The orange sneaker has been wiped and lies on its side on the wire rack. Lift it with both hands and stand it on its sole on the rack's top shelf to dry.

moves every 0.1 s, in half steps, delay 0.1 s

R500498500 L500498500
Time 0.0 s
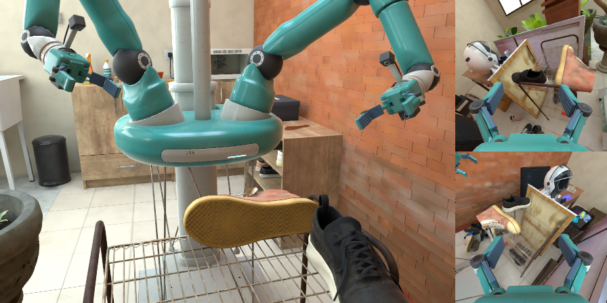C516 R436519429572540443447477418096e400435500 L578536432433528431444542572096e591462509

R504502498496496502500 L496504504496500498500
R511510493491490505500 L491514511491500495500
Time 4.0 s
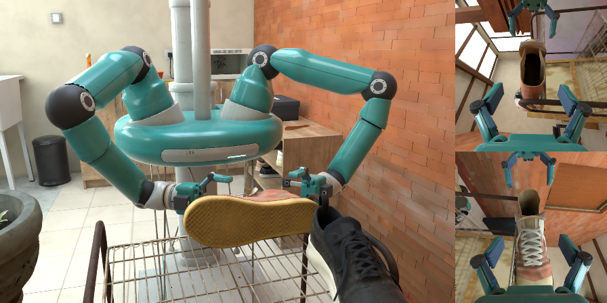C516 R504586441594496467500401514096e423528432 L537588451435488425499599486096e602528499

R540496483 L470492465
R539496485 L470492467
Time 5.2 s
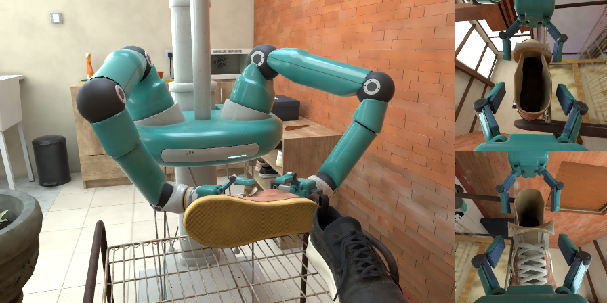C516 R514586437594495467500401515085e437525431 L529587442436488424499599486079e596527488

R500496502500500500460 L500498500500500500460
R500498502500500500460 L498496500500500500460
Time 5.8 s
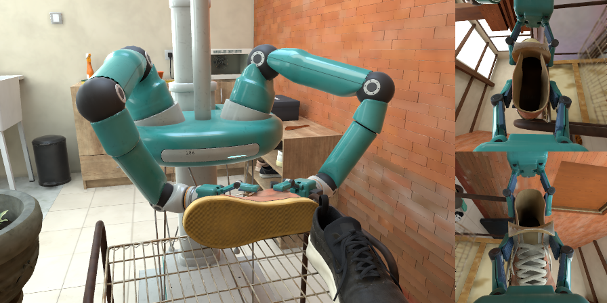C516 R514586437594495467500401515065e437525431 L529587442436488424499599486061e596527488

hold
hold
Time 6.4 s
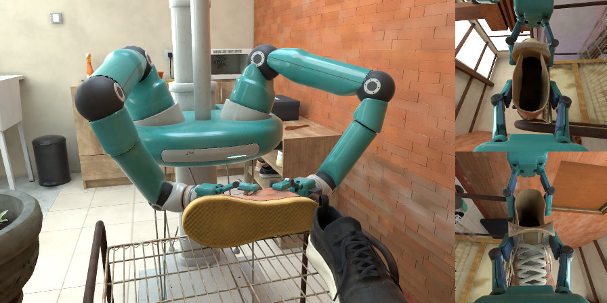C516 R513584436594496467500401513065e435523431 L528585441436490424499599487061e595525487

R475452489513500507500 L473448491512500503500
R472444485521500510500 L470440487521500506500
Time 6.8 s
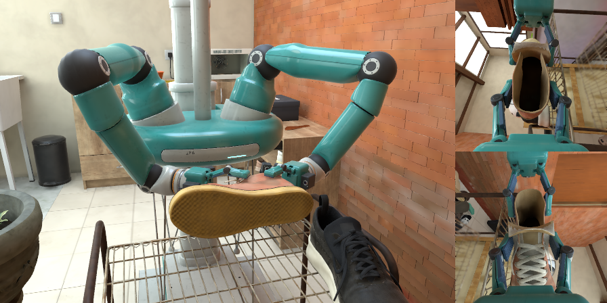C516 R507573433594505467504400497065e429506430 L522574438437500423495600504061e591510480

R480452482536500512500 L480446482535500510500
R484458480536498512500 L482450482533502510500
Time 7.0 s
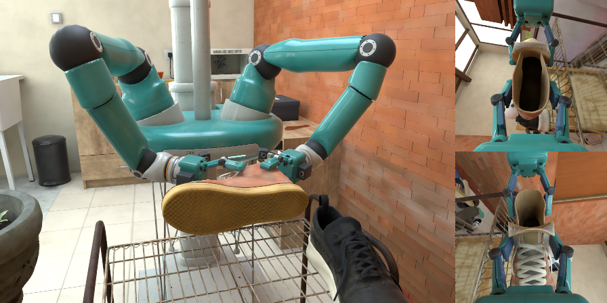C516 R504568431594513468508402483065e427495432 L520569437437509423492598518061e588499478

R485462478534498514500 L484454480534502512500
R485464478534500514500 L485458478534500512500
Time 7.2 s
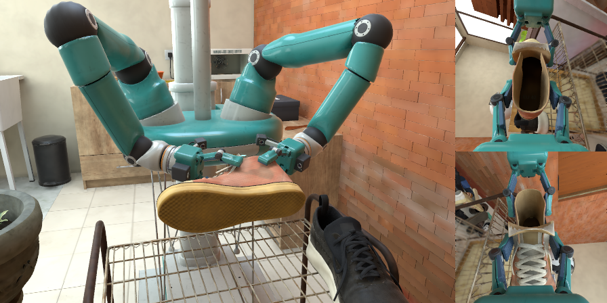C516 R503564429594520471511405470065e425485434 L518565434436516425488594531061e584489477

R487466477534500514500 L487460475533500510500
R489470475534500512500 L489464475533500510500
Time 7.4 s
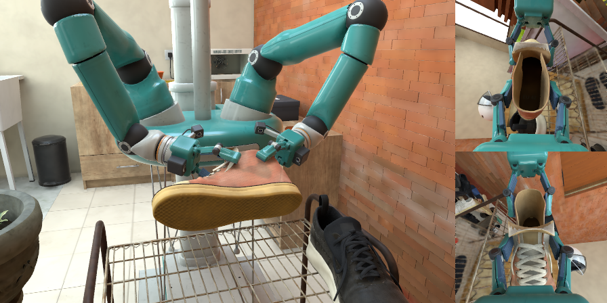C516 R501560426593528474515411457065e423476438 L517561432435524428485589543061e579479477

R491474473534498514500 L489468473533500510500
R493478473536498514500 L491472471533500510500
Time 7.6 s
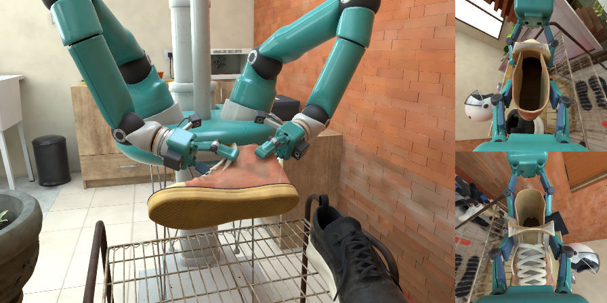C516 R500558423592534479518418446065e422470441 L515558429434531431481582555061e575472479

R493482473536500514500 L491474471533500510500
R493486473536500512500 L493478471533500510500
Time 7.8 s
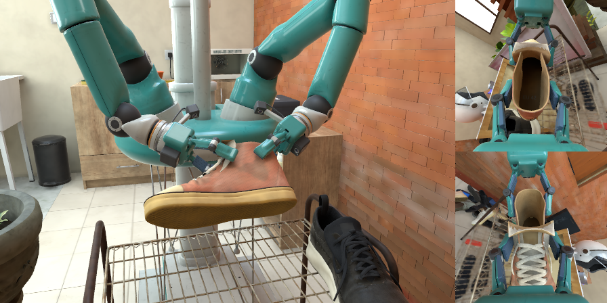C516 R499555419590541486522429433065e422467444 L514555425432539437478570568061e572466480

R495488470534498514500 L492482469533498510500
R497494470534498514500 L494488468533498510500
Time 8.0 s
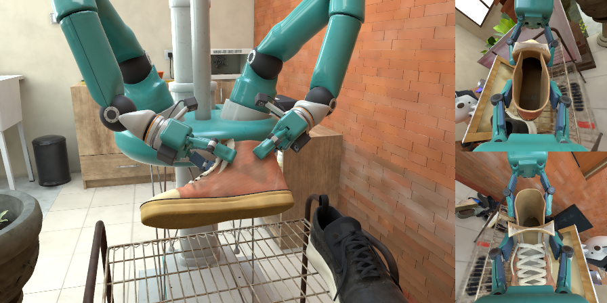C516 R498554417589545491524437426065e422465445 L514554422432543441476562574061e569463481

R497498472536498514500 L494492468535500510500
R497504472536498512500 L495498470535500510500
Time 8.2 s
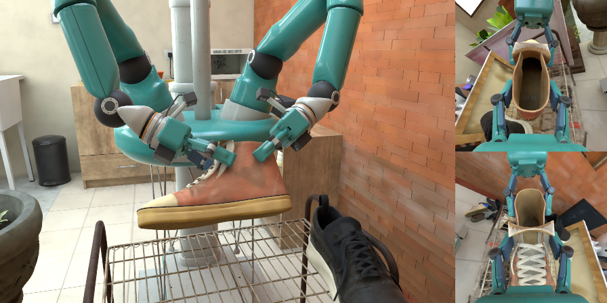C516 R498554413587549497526449418065e422465445 L513554419430548447473551582061e567462480

R497508472536498512500 L495502470535500510500
R497514474536498514500 L495508470535500510500
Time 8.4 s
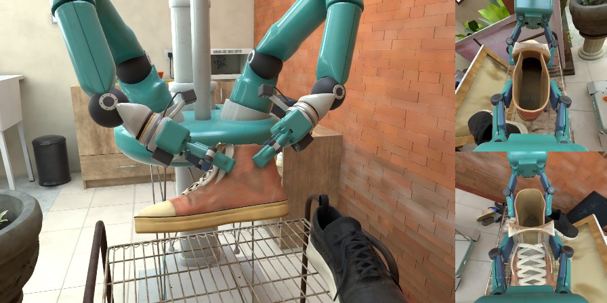C516 R497555410585552504528461412065e423467443 L513555416428552454472538588061e566463478

R497518474536498514500 L495514470535500510500
R497526476536496512500 L495520472535500508500
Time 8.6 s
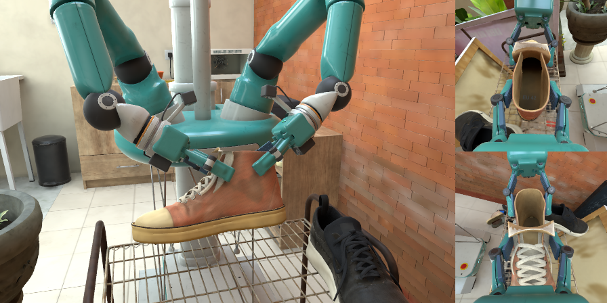C516 R497557407583555511529475408065e425471441 L512556412426555461470525592061e565465476

R495528478534496512500 L495522474533500508500
R496528482529496511500 L495522478529500509500
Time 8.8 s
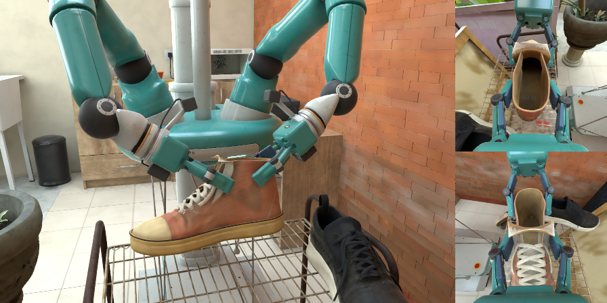C516 R496560404581555519530488405065e426476438 L512559409425558469469511594061e563469472

R499522488523498509500 L496518484523500507500
R500514496513498505500 L499510492
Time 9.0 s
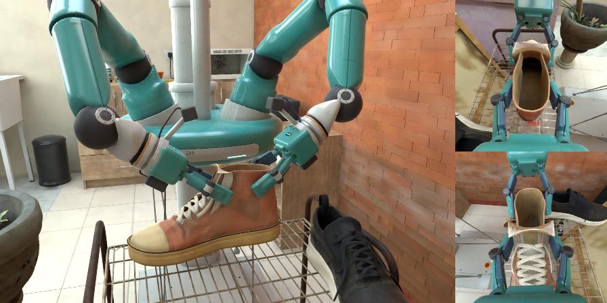C516 R496563402580556524530498405065e428481436 L511562407423558474469502595061e563473469

hold
R501498506500498502500
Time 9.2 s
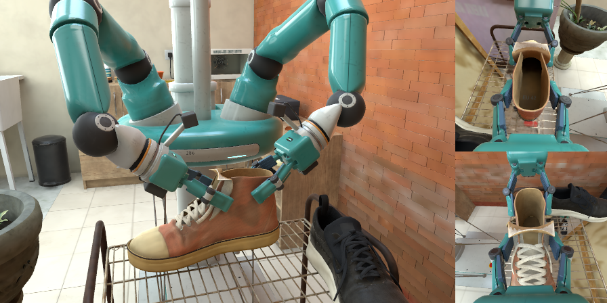C516 R496564401579555525530499405065e428482435 L511563407423559475469500595061e562474469

hold
hold
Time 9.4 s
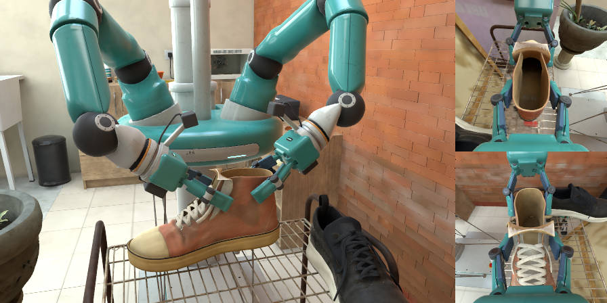C516 R496564402579556525530499405065e428482435 L511563407423558475469500595061e563474469

R500506504 L500504500
R500514504 L498510500
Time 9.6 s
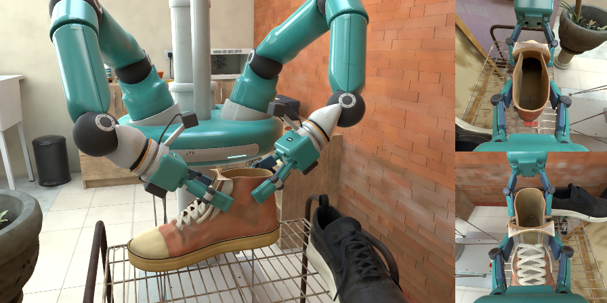C516 R496565401579556525530499405065e428483435 L511564407423558475469500595061e563475468

R500516504 L500512500
R500512504 L500508500
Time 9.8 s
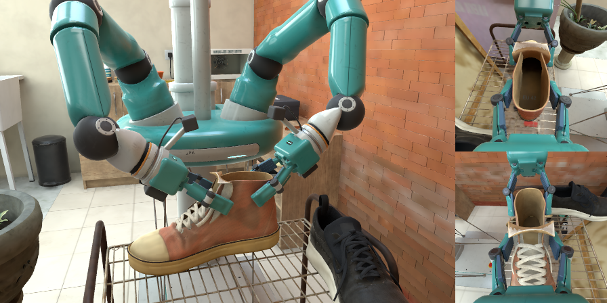C516 R496566401579556525530499405065e428484434 L511565407423558475469500595061e563476468

R500508504 L500504500
R500504504 L498500500
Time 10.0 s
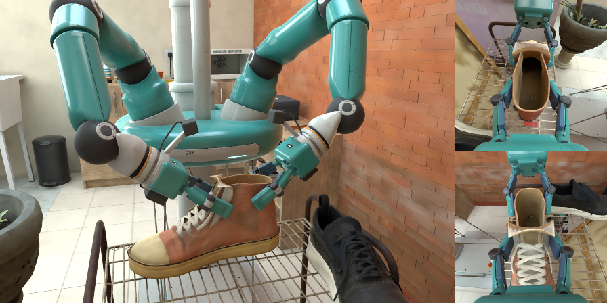C516 R496567401579556525530499405065e428485434 L511566407423558475469500595061e563477467

L498498500
hold
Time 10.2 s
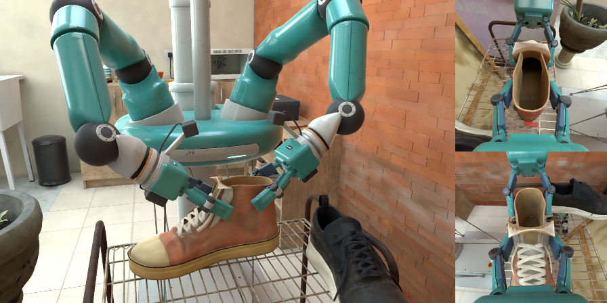C516 R496568401579556525530499405065e428485434 L511567407423558475469500595061e563477467

hold
R500500504500498502531 L498498500500500500535
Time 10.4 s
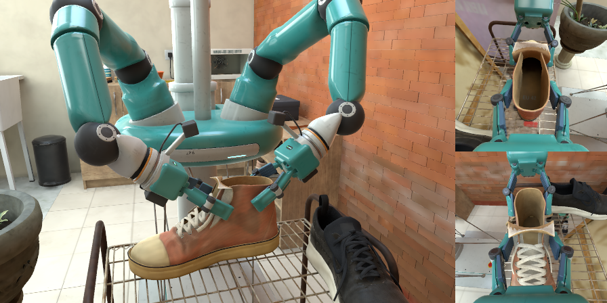C516 R496568401579556525530499405065e428485434 L511567407423558475469500595061e563477467

hold
hold
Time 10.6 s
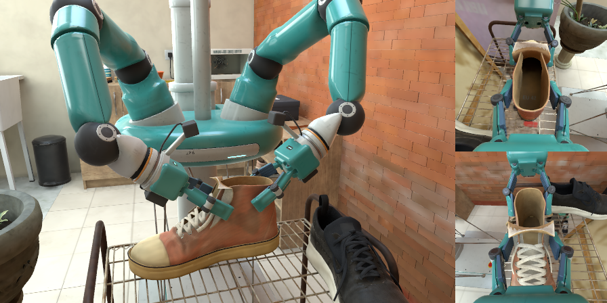C516 R496568402579556525531500405069e429485434 L511567407423558475469500595063e563477467

R500496502500498500500
hold
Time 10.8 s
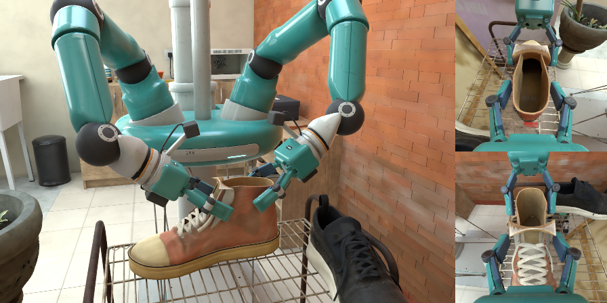C516 R496568402579556526532500405095e429485434 L511567407423558475469500595090e563477467

hold
hold
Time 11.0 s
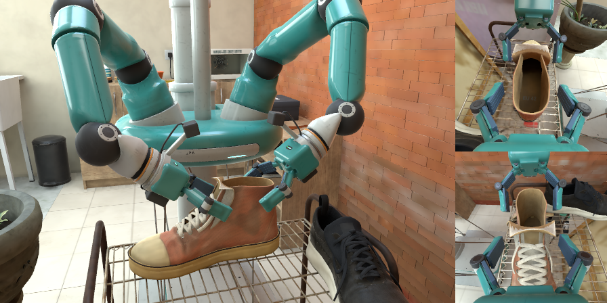C516 R496568402579556526532500405096e429485434 L511567407423558475469500595096e563477467

hold
R494490499 L504490504
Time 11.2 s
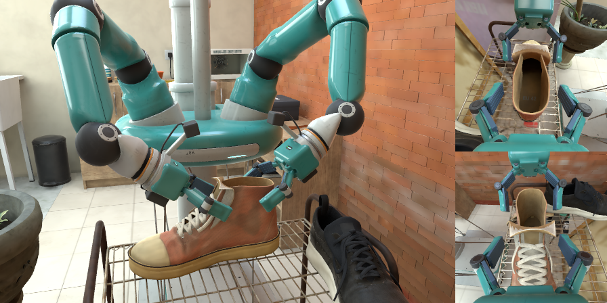C516 R496568402579556526532500405096e429485434 L511567407423558475469500595096e563477467

R483478496 L515478506
R471458491 L527458511
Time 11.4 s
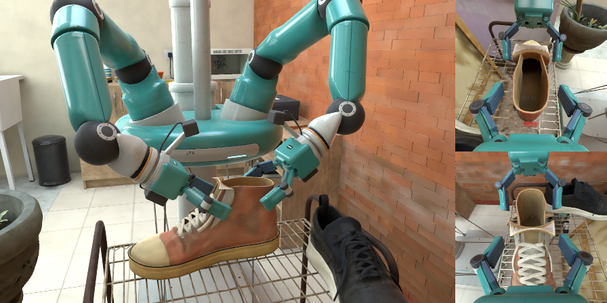C516 R494565401579556526532500405096e428484434 L513564407423558475469500595096e563476468

R458438489 L540436515
R454424487 L546424517
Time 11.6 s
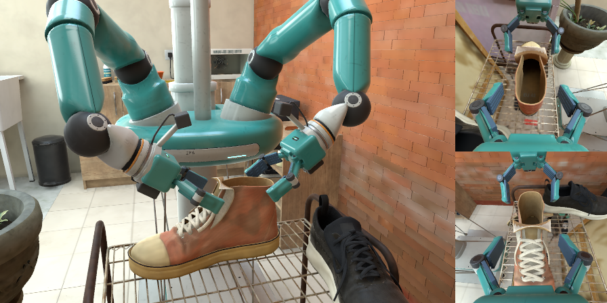C516 R490560400579556526532500405096e425481436 L517559409423558475469500595096e565471472

R456418487 L544418515
R462424488 L536424514
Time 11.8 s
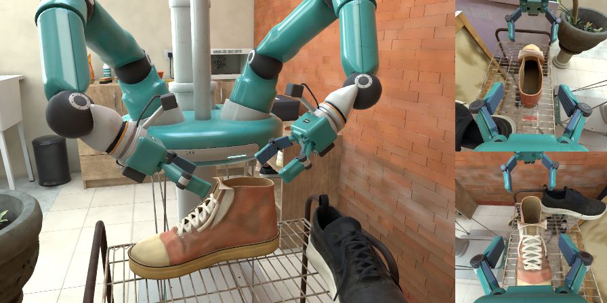C516 R484550398579556526532499405096e422476438 L522548410423558474469500595096e567466477

R471436491 L527436511
R481456496 L517458506
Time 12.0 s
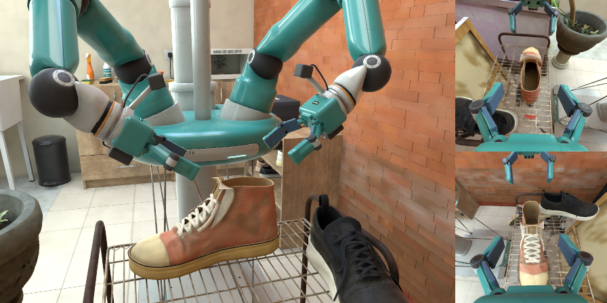C516 R482545397579556526531500405096e421473440 L525544411423558475469500595096e568462480

R492480499 L508480503
hold
